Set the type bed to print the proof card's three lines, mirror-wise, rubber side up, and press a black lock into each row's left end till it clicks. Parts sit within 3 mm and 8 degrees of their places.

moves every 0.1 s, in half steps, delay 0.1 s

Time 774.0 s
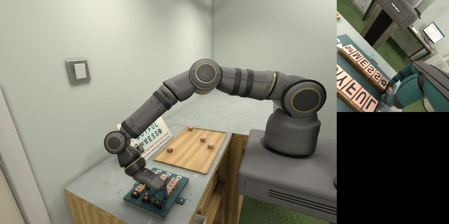C519 R485606353502600499586497449013t513522604i513557605m506538553e526521380

Rt500496500i500503500
Rt500497500
Rt500498500i500502500m500499504
Ri500502500m500498506
R501498503t500499500m500499507
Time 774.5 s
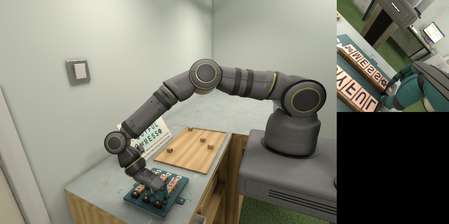C519 R485606353502600499586498449018t513518604i513560605m506537555e526521380

R501488503t500499500m499500505
R501476504500502500500m499501504
R501468503500514500500
R501468503500530500500m500500502
R501474503499558502500
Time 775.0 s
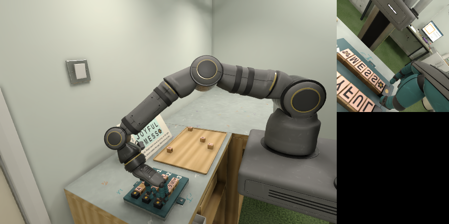C519 R485603353502600499584498445019t512518604i513562605m505537562e526518381

R501482503499584502500
R501490503500600500500
R501494503500606500500
R499496502500606500500
R499498502500606500500e547442525
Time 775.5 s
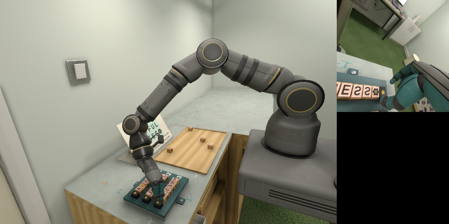C519 R485600353501600499533499406019t512517604i513562605m505536562e533507389

R501498504500606500500
R501500504500606500500
R501498504501606503500
R499500502502604501500
R501500503502604501500
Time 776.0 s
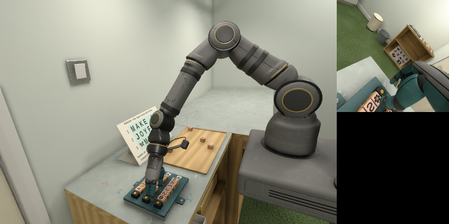C519 R485600353500600499455499411019t512517604i513562605m505536562e543496394

R501502503500604500500
R503500505503606499500
R500498506503606499500
R499496504502606501500e486546531
R497496503501606503500
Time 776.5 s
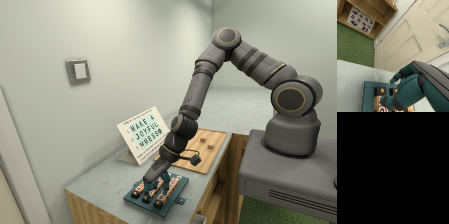C519 R486600353501600500403501477019t512517604i513562605m505536562e548500407

R497498503501606503500e457532478
R499498504502602501500
R499500502502584501500
R501498503502562501500
R499498502502536501500
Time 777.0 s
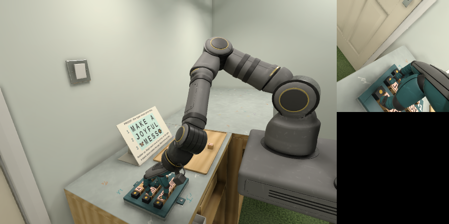C519 R485600353500600499409500540019t512517604i513562605m505536562e540505402

hold
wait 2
R501500503
Rt513504501i500507500m500500502
Rt534522494i502529496m499510527
Rt544540481i506547486m498546543
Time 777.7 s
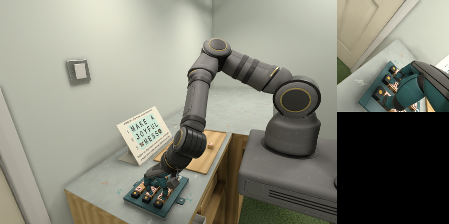C519 R485600353500600500414500550019t515518605i513563605m505536563e538506399

Rt532553467i507547479m498584525
Rt503554461i508531481m500583497
Rt490536473i505514488
Rt491515489i503503497m501512492
Rt497500501i498491509m500495504
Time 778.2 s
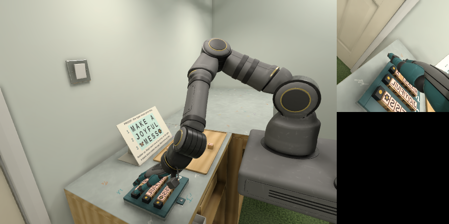C519 R485600353500600500414500550026t555581565i521617585m504623591e538506399

Rt497488509i493466521m499463517
Rt489477511i492441522m500427501
Rt479467506i495436512m501423470
Rt471463496i499453501m502449461
Rt479473494
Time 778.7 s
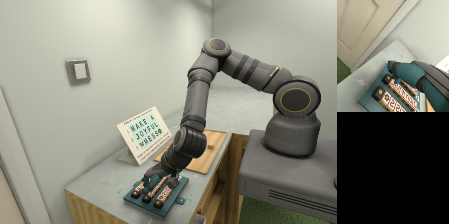C519 R485600353500600500414500550000t536560575i513557608m504544584e538506399

Ri501491498m501497491
Ri500496499m500499494
R500500500t498498499i500497499
R500508500
R499518497t499499499m500500499e489518501
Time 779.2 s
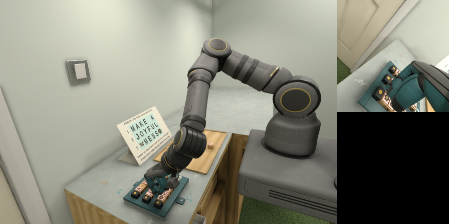C519 R485600353500600500414500550000t519538569i514541605m505537563e538506399

R499522497t499499499
R498520499
R500520500
R502522501
R502524501i500499500
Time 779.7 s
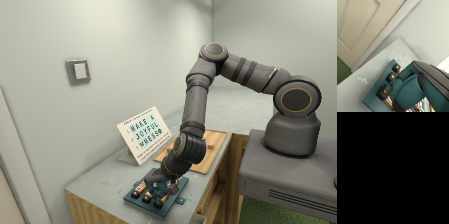C519 R485604353500600500414500550000t518537568i514540604m505537563e536510399

R504528501
hold
Ri499503501
R507514498
R507504498
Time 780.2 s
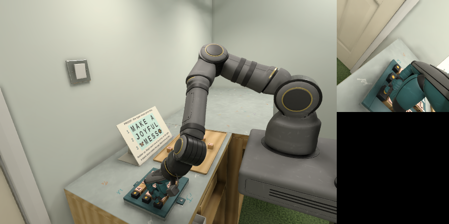C519 R484605353498600500414499550000t518537568i515537603m505537563e535510398

R504492499
R499482502i499503501
R484478512i500503501
R466480523i500501500e508498513
R451494531
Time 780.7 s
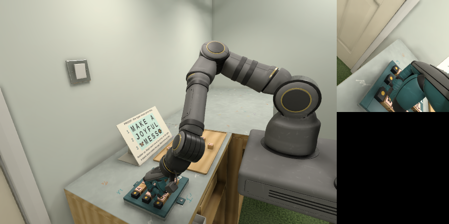C519 R483602354500600500414500550000t518537568i514541605m505537563e537508399

R449504530i500499500
R464512522
R481516513
R494520505
R499522502
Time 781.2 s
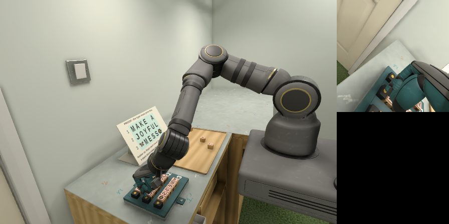C519 R475604358500600500414500550000t518537568i515540605m505537563e536511400

R502522501
R504526501
R504526499
Ri499504501
R507516498
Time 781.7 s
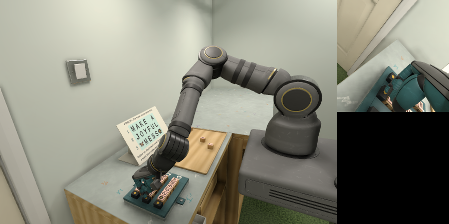C519 R475605359499600500414499550000t518537568i515537603m505537563e535512400

R507504498i499506502
R507492498
R502482501i499506502
R484478512
R466482523i500499500e503502509
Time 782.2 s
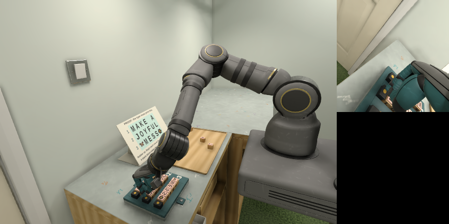C519 R475603359500600500414500550000t518537568i514543605m505537563e536510400

R451494531i501497499
R449504530
R464512522
R482516511i500499500
R496520505
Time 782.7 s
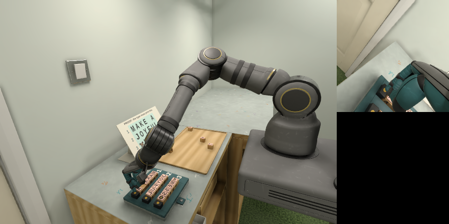C519 R466603364500600500414500550000t518537568i515540604m505537563e536512401

R499522502
R502524501
R504528501i499501500
Ri499502501
Ri499502501
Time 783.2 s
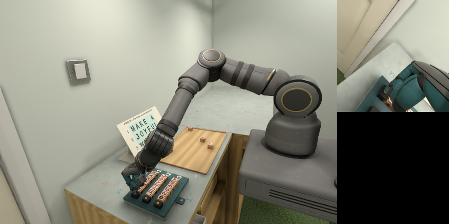C519 R465605364499600500414499550000t518537568i515537603m505537563e535514400

R506514500
R506504500i499504501
R504492499
R507480498
R520468489i499504501e511480505
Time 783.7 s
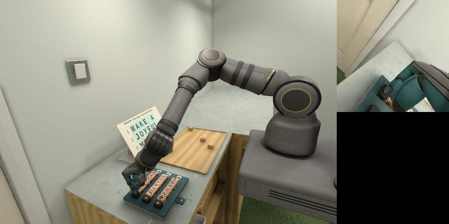C519 R466604364500600500414500550000t518537568i515538604m505537563e535513400

R538464480i500502501
R550470474
R551480472
R538490480
hold
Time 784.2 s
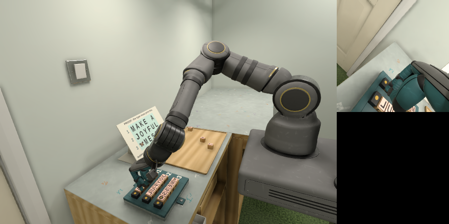C519 R475598359500600500413500550000t518537568i515540605m505537563e538507401

hold
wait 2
Rt500500502i499503501
Rt499499514i499514503m500501509
Rt497484532i500532503m499509527
Rt496465534i501541500m498533540
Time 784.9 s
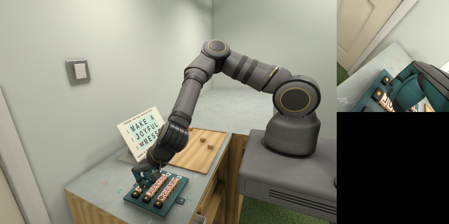C519 R476598358500600500414500550000t517537575i514547606m505536567e538507400

Rt496455522i503533498m499550532
Ri503519497m500545516
Rt499483499i503512497m500526503
Rt500493498
Rm500503500
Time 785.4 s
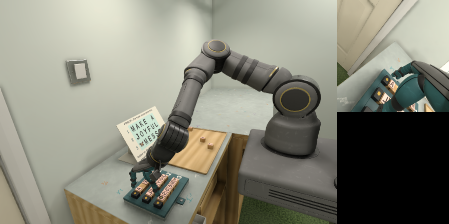C519 R476598358500600500414500550081t513492604i518586605m503588606e538507400

hold
hold
hold
R504488499
R507474498
R517454493
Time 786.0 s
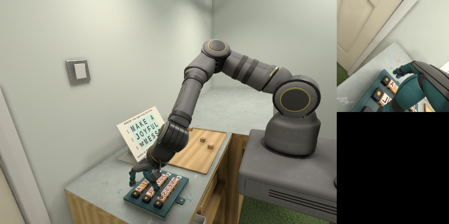C519 R476596358500600500413500550081t513490603i518589604m504589606e539506400

R528438486e529464503
R541426477
R553422472
R560426468
R561432467
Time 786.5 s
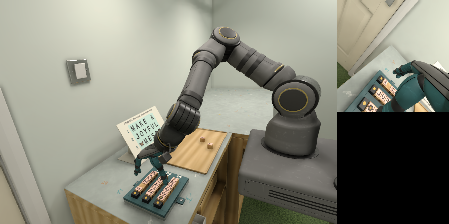C519 R485581353500600500413500550081t513490603i518589604m504589606e546496400

R553444471
R543458478
R525476487e512490502
Re503498503
hold
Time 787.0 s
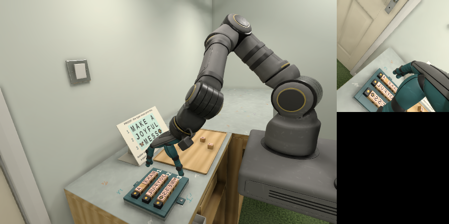C519 R493573348500600500413500550081t513490603i518589604m504589606e551491399

hold
hold
hold
hold
hold
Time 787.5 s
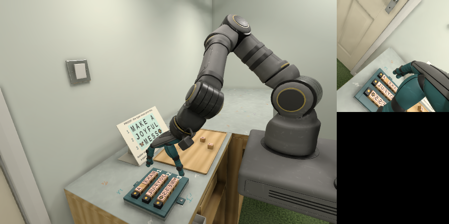C519 R493573348500600500413500550081t513490603i518589604m504589606e551491399

hold
R501498503
hold
hold
hold
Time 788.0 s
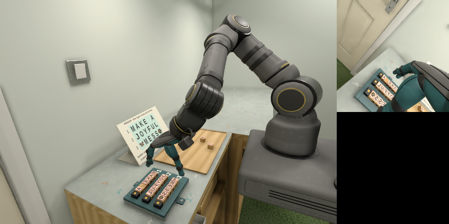C519 R493573348500600500413500550081t513490603i518589604m504589606e551491399

done
